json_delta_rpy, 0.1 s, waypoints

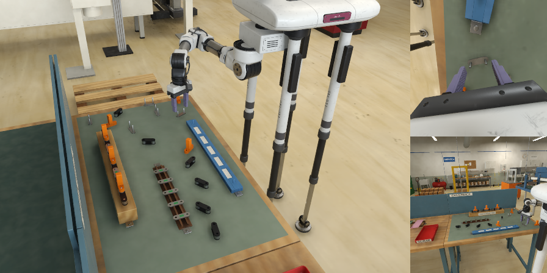R 551 -37 904, 0 0 -100, 91 41 0, 58. Base. Camera 990 1348 1738, -31 -76 -57, -93 37 1

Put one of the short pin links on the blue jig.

{"arm": {"position": {"x": -1.9, "y": 0.0, "z": -25.4}}, "base": {"forward": 0.2, "left": -0.2, "turn_left": 0.0}}
